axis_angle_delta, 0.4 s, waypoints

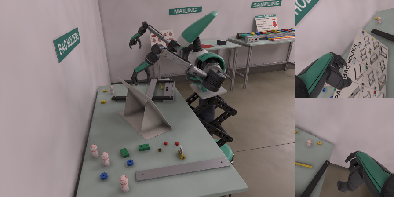R 477 -516 348, 0 0 -100, 96 -27 0, 45, tips 14 6 122, 15 88 123, 6 44 74, -10 40 66, -22 40 59. L 506 287 300, -1 0 -100, -94 35 1, 44, tips 15 -17 125, 21 -76 125, 4 -76 125, -12 -77 122, -27 -79 109. Base. Camera 601 1398 717, -10 -90 -43, -99 14 -7

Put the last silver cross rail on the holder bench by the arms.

right position: 0.0 0.0 -0.1; rotation: 0.57 0.80 -0.19 0.1; gripper: 4.5; thumb: -0.1 0.0 0.0; index: 0.0 -0.1 0.0; middle: 0.0 0.0 0.0; ring: 0.0 0.0 0.0; little: 0.0 0.0 -0.1
left position: 5.0 -4.8 -0.4; rotation: 0.01 -0.01 1.00 30.2; gripper: 4.4; thumb: 0.0 0.0 0.0; index: 0.0 0.0 0.0; middle: 0.0 0.0 0.0; ring: 0.0 0.0 0.0; little: 0.0 0.0 0.0
base: 0.0 0.0 0.0
